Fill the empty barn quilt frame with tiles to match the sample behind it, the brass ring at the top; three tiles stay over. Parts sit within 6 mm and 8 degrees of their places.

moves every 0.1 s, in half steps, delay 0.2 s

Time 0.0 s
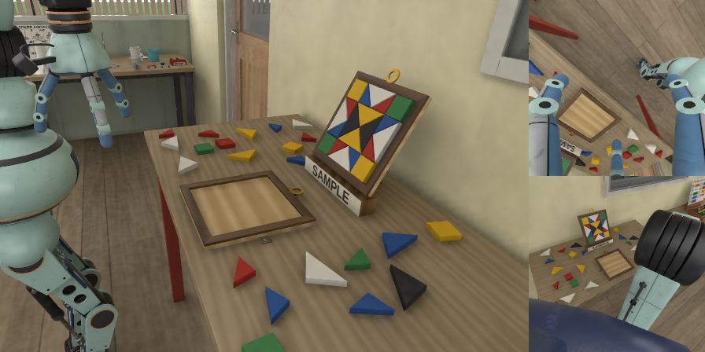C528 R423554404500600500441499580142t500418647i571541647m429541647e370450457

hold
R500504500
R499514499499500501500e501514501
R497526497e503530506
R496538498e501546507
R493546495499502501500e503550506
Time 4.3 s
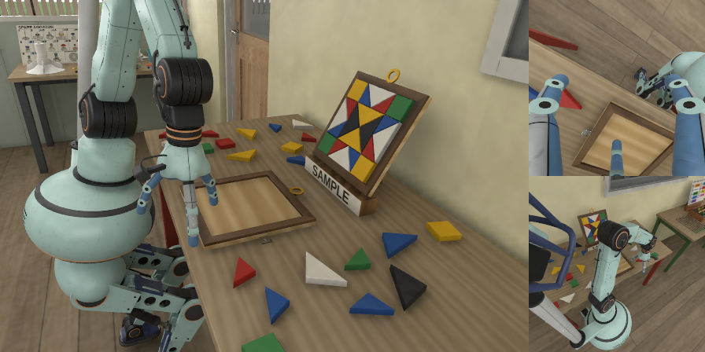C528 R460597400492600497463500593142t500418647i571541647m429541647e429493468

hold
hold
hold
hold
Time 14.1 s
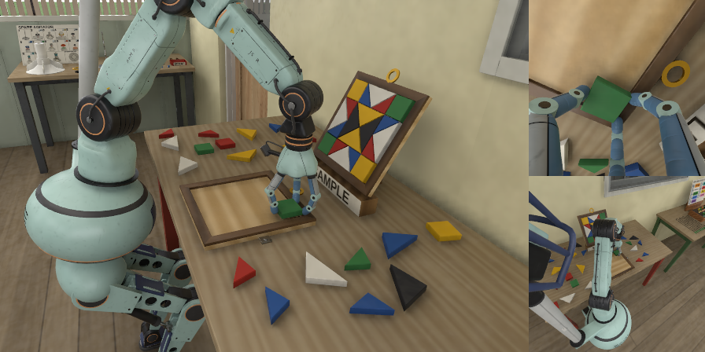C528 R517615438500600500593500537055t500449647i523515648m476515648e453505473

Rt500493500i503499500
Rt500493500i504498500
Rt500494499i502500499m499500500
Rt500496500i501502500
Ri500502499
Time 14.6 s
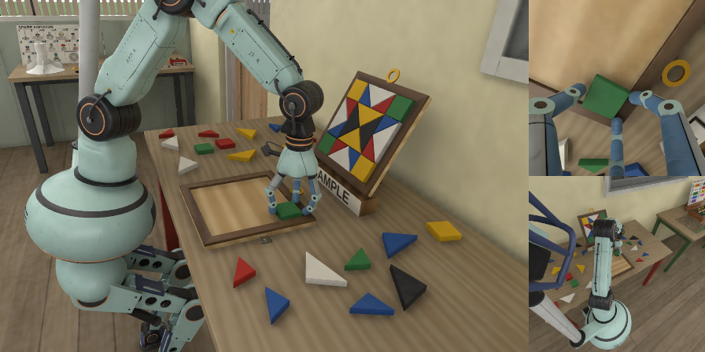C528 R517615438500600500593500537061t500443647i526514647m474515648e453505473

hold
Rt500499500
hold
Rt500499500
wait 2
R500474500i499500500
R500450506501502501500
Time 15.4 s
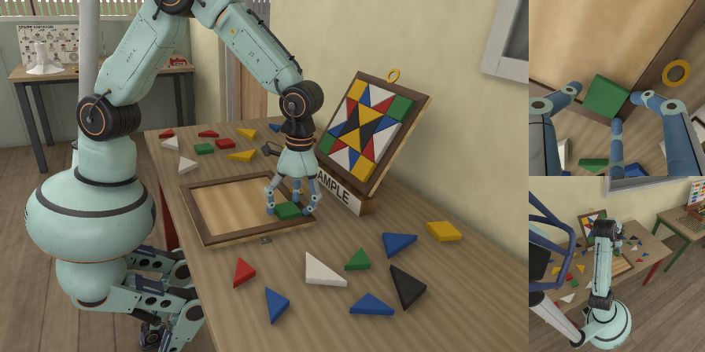C528 R517615438500600500593500537066t500437647i527515646m474515648e453505473

R493460528501508501500
R486482556500516500500
R482492590500526500500
R480494615500534500500
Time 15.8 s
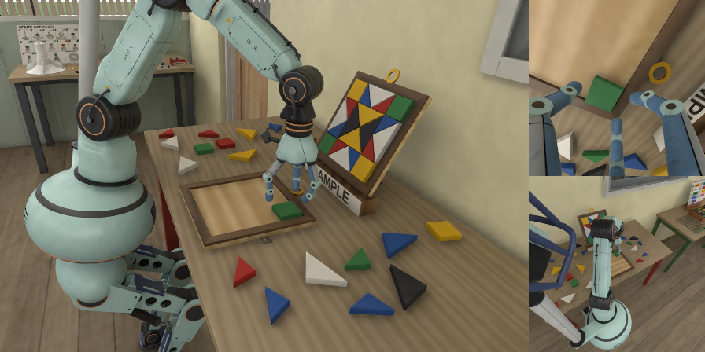C528 R516608443500600500595500533066t500437647i526515646m474515648e450502475

R484496628501538501500
R489498631501538501500
R498500629501538501500
R506500632503540500500
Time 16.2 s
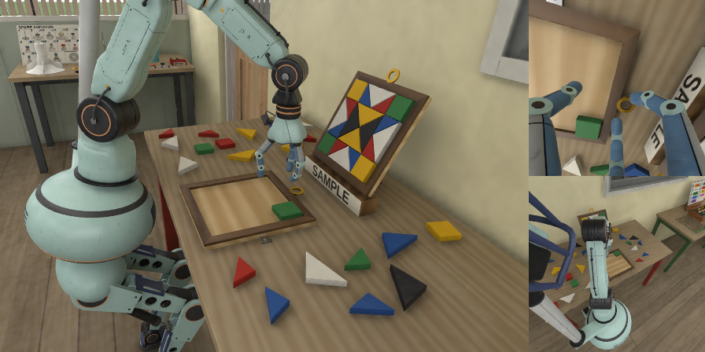C528 R512607468500600500600500507066t500437647i526515646m474515648e443497485

R515500630503540500500
R521500630503538500500
R528502629503538500500
R538504625503538500500
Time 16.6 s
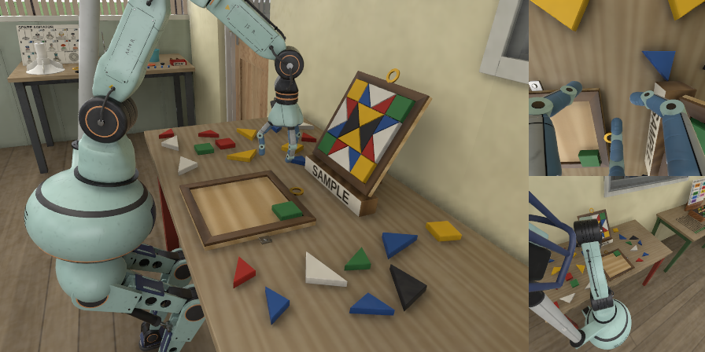C528 R513607496500600499597500477066t500437647i526515646m474515648e441497493

R545510621501538499500
R548518616501536499500
R541526593503528500500
R532526565503520500500
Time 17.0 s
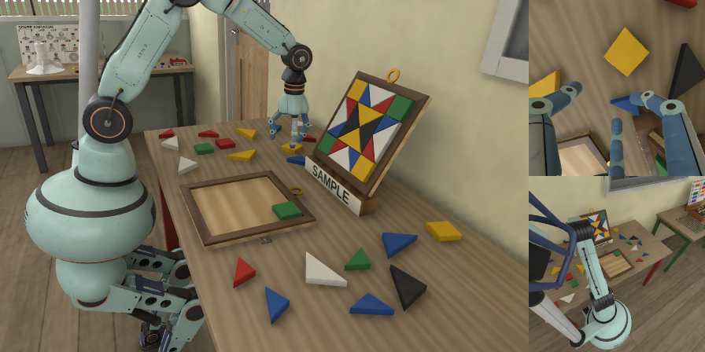C528 R521608523500600499587500451066t500437647i526515646m474515648e448502501

R517516533501512499500
R507506510
hold
hold
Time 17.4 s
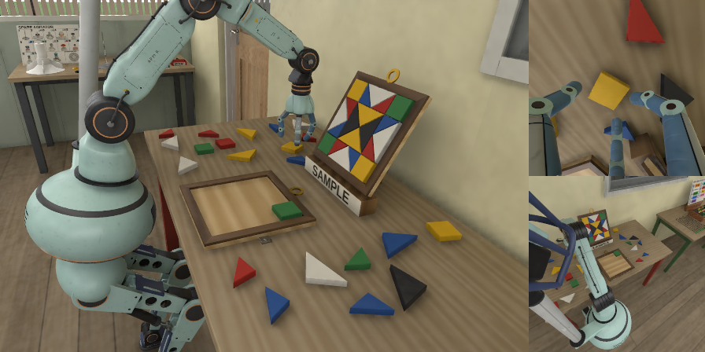C528 R527612535499600499580500440066t500437647i526515646m474515648e456509508

R504506496
R509510495501498499500
R507518496
R503526497
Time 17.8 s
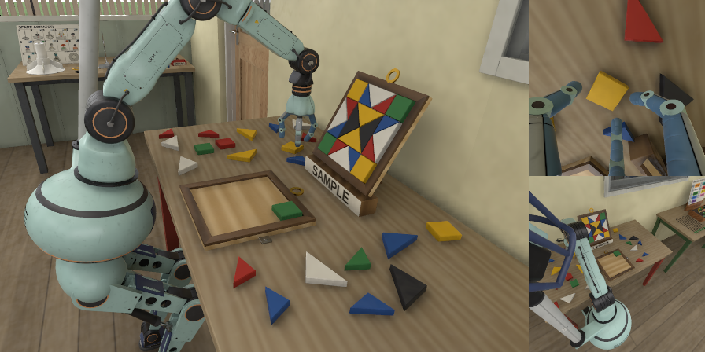C528 R528613534500600500580500440066t500437647i526515646m474515648e456510508

R500530500
R500526500
R500516500
hold
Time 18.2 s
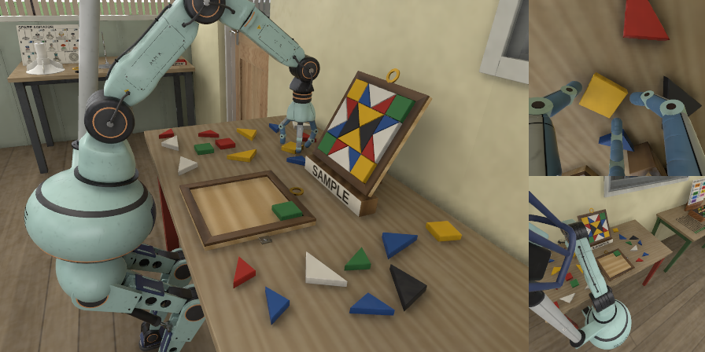C528 R528618534500600500580500440066t500437647i526515646m474515648e458511508

hold
hold
Rt500508501i498499501m504498500
hold
Rt500508500m504498499
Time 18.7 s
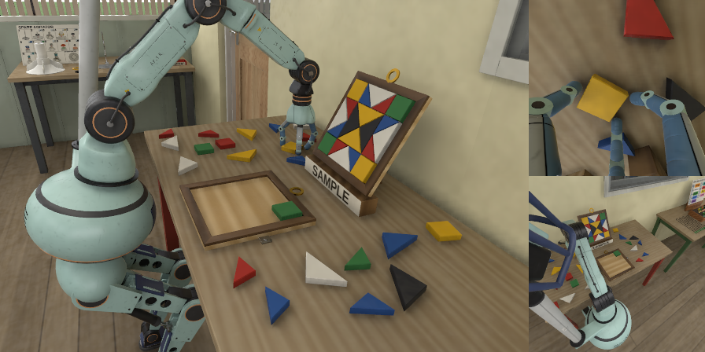C528 R528620534500600500580500440066t500437647i526515646m474515648e459512508

Rt500508500i497498500m504498499
Rt500508500i497498500m503498499
Rt500508500m504497499
Rt500508500i497496499m503496499
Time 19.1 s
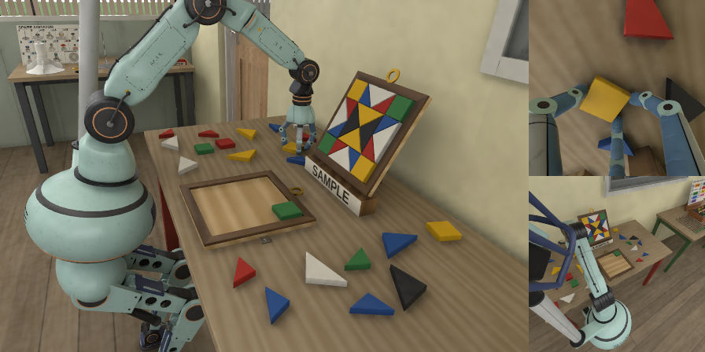C528 R528620534500600500580500440055t500447647i524514647m478514647e459512508

Rt500509499i497495498m503494498
Ri497494498
hold
Rm502495499
hold
R500494500
R500470500
R499448496
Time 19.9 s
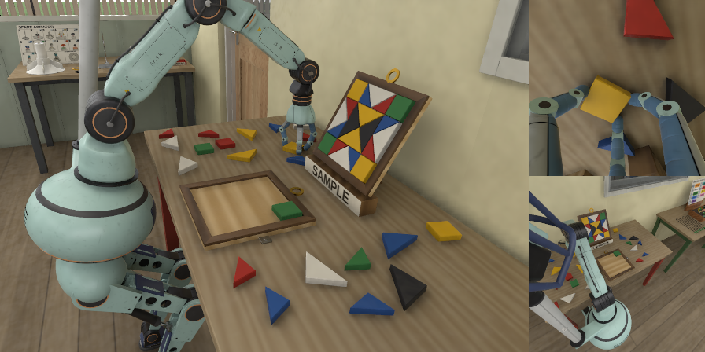C528 R528620534500600500580500440053t500448647i523514647m479514647e459512508

R490452477500504503500
R480464451500508503500
R466474418500510500500
R451480393500514500500
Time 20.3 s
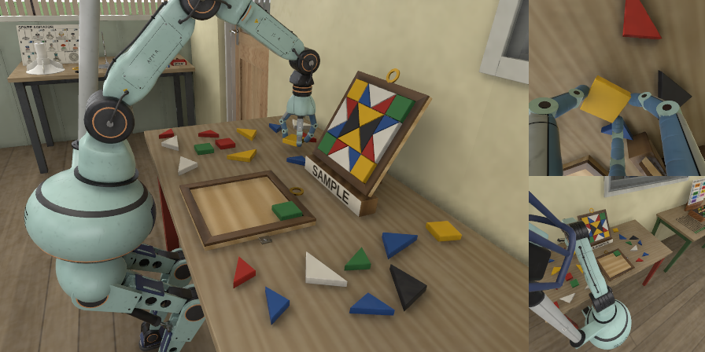C528 R528612533500600501580500440053t500448647i523514647m479514647e455508506

R445488383500516500500
R446496381499516501500
R446500381499516501500
R448500380499516501500
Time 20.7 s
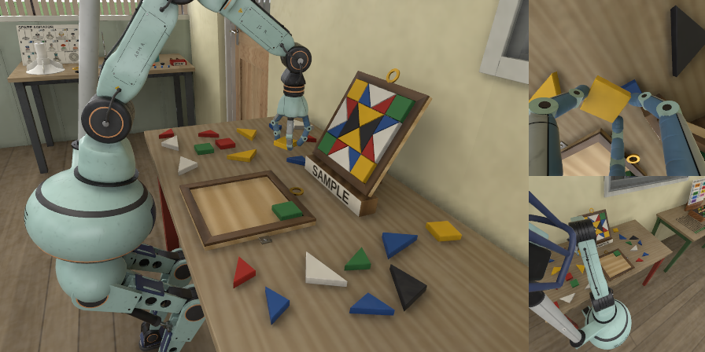C528 R518607511500600501573501432053t500448647i523514647m479514647e445499498

R448500380499516501500
R446500381497516503500
R445500380497516503500
R446500378499516501500
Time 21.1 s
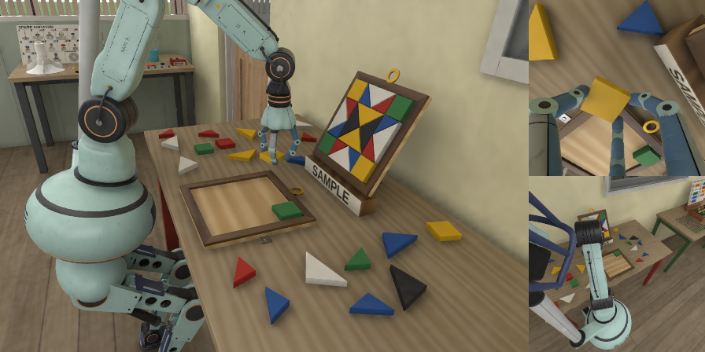C528 R507607485500600502565501424053t500448647i523514647m479514647e436494491

R446500378497516500500
R445502380497516500500
R445502380497516503500
R446502378497516503500
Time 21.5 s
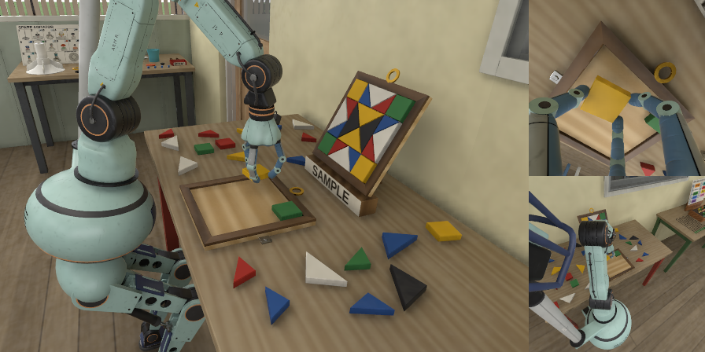C528 R495607459500600501555501416053t500448647i523514647m479514647e432492486

R448506380499516501500
R449510384499516501500
R456516404497512503500
R469518433497508503500
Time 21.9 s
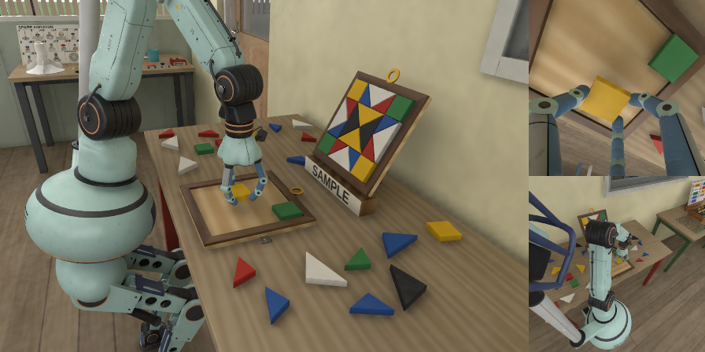C528 R483607433500600502544501410053t500448647i523514647m479514647e432493479

R485512462
R496504487497502500500
hold
hold
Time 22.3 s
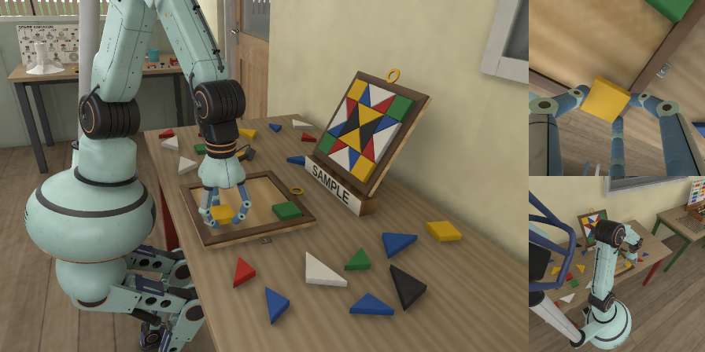C528 R476610417500600501538501408053t500448647i523514647m479514647e435495471

R501504501
R503510503
R503520503
R501526501
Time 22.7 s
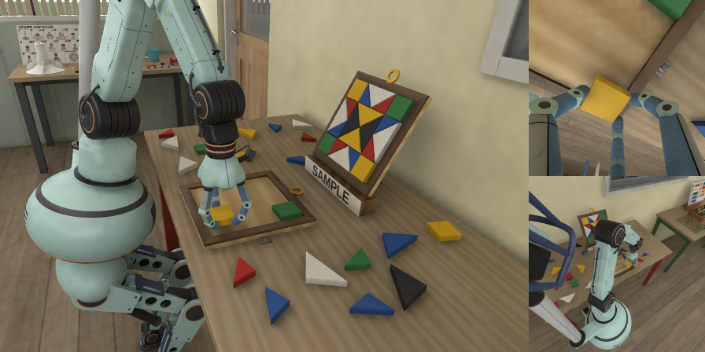C528 R476611417500600500538500407053t500448647i523514647m479514647e435495471

R499518499
R497506497
hold
hold
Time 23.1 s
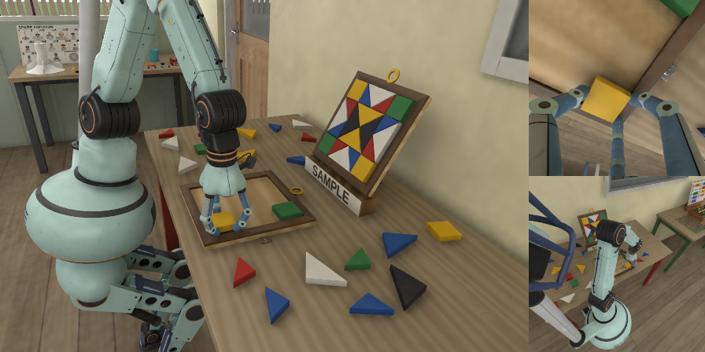C528 R477615417500600500538500407053t500448647i523514647m479514647e437496469

hold
Rt500493500i503502500m498501500
hold
Rt500493500
Rt500493499m498501500
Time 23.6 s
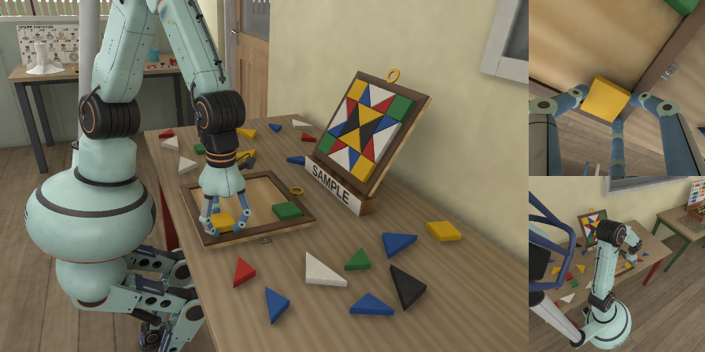C528 R476615417500600500538500407056t500445647i523514647m478514647e437496469

Ri501500500m497501500
Rt500497500
Rm498500499
hold
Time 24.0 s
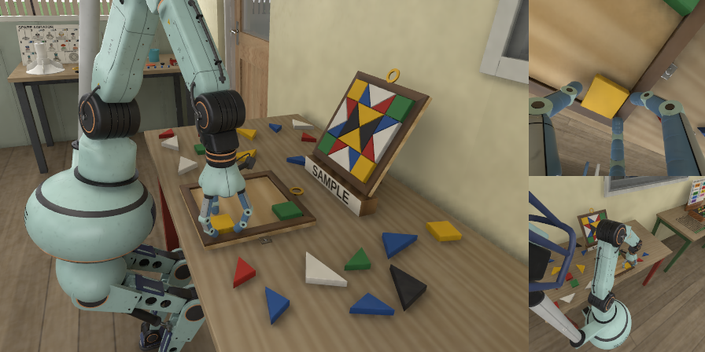C528 R476615417500600500538500407065t500437646i526516647m476515647e437496469

Ri500500499
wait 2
R500474500t500517500i502501486m498501486
R503450494501502499500
R514464474501512499500t500514499i501500489m499500489
R528492450500524500500t500511494
